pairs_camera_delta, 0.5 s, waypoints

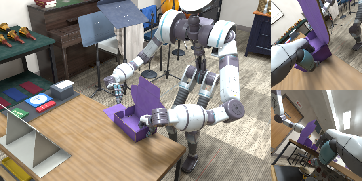R -123 63 1894, 21 85 -49, 13 -52 -85, 59, tips 21 18 153, 30 97 154, 6 98 155. L 64 249 1539, -7 81 58, 52 52 -68, 3, tips 22 -49 151, 30 -73 153, 6 -72 152. Base. Camera 1841, 2 -85 -52

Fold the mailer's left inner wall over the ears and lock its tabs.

R: position x=+15 y=+61 z=-2 rotation rx=+0.2 ry=-0.3 rz=-0.3 grip=+1 thumb thumb_x=+0 thumb_y=+1 thumb_z=+0 index index_x=-1 index_y=+1 index_z=+0 middle middle_x=+0 middle_y=+1 middle_z=+0 | L: position x=+0 y=+11 z=+7 rotation rx=-0.3 ry=+0.0 rz=-0.7 grip=-3 thumb thumb_x=+1 thumb_y=-19 thumb_z=-7 index index_x=+0 index_y=+14 index_z=-5 middle middle_x=+0 middle_y=+6 middle_z=-2 | base forward=+0 left=+0 turn_left=+0.0
